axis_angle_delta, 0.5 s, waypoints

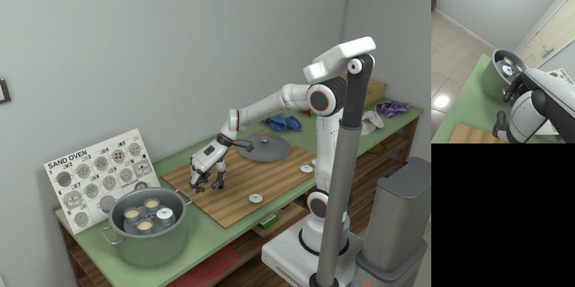R 473 184 168, 2 4 -100, 18 98 4, 14, tips 25 42 154, 24 91 156, 9 62 105, -14 57 94, -31 55 85. Base. Camera -504 925 1110, 67 -54 -51, -64 -77 -2

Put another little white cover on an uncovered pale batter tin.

position: -1.6 -18.6 -8.4; rotation: -0.87 0.18 0.46 2.8; thumb: 0.0 0.0 0.0; index: 0.0 0.0 0.0; middle: -0.1 -0.1 0.0; ring: 0.0 0.0 0.0; little: 0.0 0.0 0.0
base: 0.0 0.0 0.0
